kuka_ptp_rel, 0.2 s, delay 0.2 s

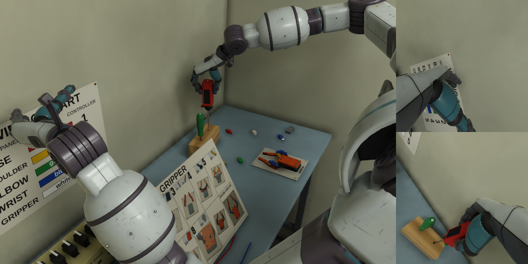R joints 107 65 -112 96 67 -45 21, 744 -453 268, 4 -23 -97, 96 29 -3, 36, tips 21 29 153, 30 84 154, 6 85 154. L joints 36 10 10 114 33 -67 98, 781 247 496, 64 -77 9, -72 -55 43, 119, tips 21 14 152, 30 -130 154, 6 -130 154. Torso joints 563. Base. Camera 83 677 868, 45 -72 -52, -85 -53 0

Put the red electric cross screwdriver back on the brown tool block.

R: PTP_REL {A1 -0.96, A2 0.01, A3 0.42, A4 2.35, A5 -8.30, A6 -2.84, A7 12.10}
R: GRIP(20.4)
L: PTP_REL {A1 0.01, A2 0.01, A3 0.01, A4 -0.07, A5 0.03, A6 0.03, A7 -0.03}
